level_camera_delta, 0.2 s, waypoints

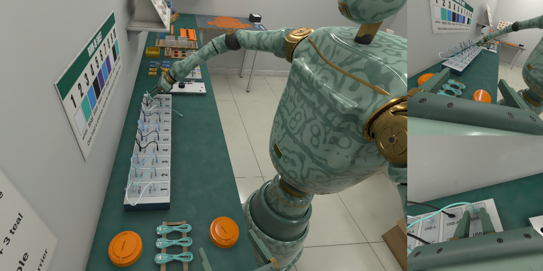R -220 636 1019, -72 69 -8, -9 1 100, 23. L 96 490 199, -36 21 91, 93 1 37, 110. Base. Camera 717, 6 66 75, 100 -9 0

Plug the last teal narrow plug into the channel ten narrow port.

R522465502500500500500 L500500500
